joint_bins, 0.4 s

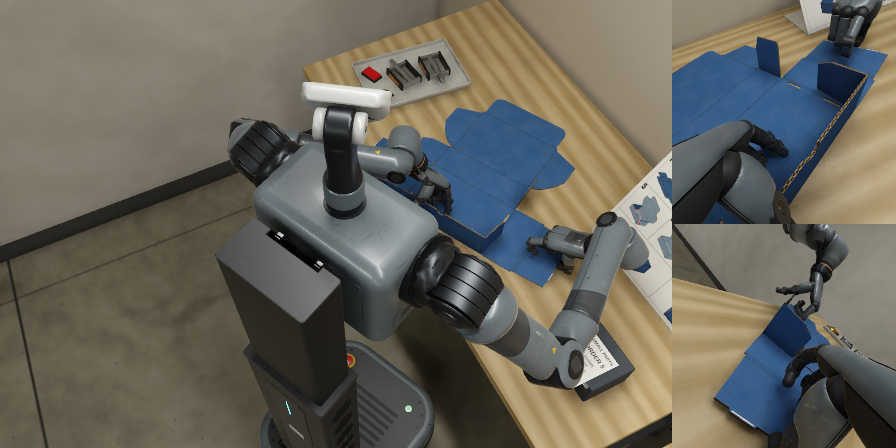R joints 13 37 -13 85 86 -83 -82, 492 -238 813, 0 19 -98, -1 98 19, 32, tips 17 12 109, 27 78 109, 6 44 75, -13 40 67. L joints 20 46 -55 117 42 -63 46, 417 54 832, -41 -16 -90, -86 40 32, 75, tips 16 22 117, 28 -96 126, 6 -44 75, -13 -40 66. Torso joints 726. Base. Camera -396 -409 2219, 39 38 -84, 65 -76 -5

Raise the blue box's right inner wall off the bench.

126 131 131 145 129 125 143 74 128 129 128 128 128 128 128 128 128 128 128 128 128 128 128 128 128 128 128 159 128 128 128 128 129 129 128 128 128 128 128 128 128 128 128 128
